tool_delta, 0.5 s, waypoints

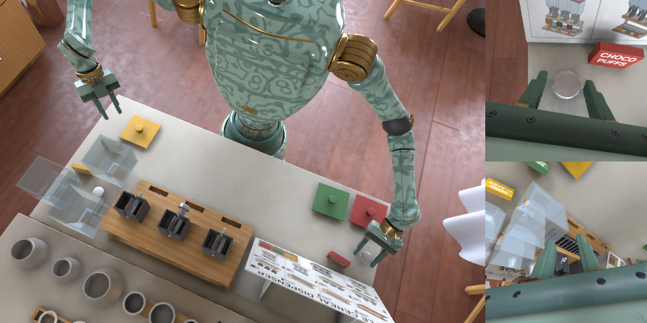R -336 891 573, 23 91 -35, 83 0 55, 32. L 493 1132 190, -43 71 -56, -80 -1 61, 56. Base. Camera 1153, 6 90 43, 100 -7 0

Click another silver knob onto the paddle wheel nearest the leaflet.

R500500500 L500500500500500500464 B500500500
